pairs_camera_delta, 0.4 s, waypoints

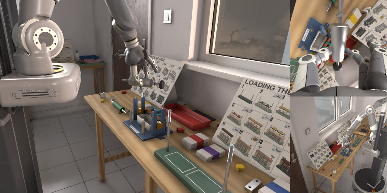R -10 -83 1009, 27 81 52, 40 -59 70, 35, tips 0 -31 175, 30 95 177, 0 27 177, -30 95 176. Base. Camera 463, 2 -95 -32

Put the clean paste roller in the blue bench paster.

position x=+21 y=+27 z=-66 rotation rx=-0.7 ry=+23.4 rz=+7.8 grip=-15 thumb thumb_x=+0 thumb_y=+23 thumb_z=-8 index index_x=+0 index_y=+0 index_z=+0 middle middle_x=+0 middle_y=-33 middle_z=-13 ring ring_x=+0 ring_y=+0 ring_z=+0 | base forward=+0 left=+0 turn_left=+0.0
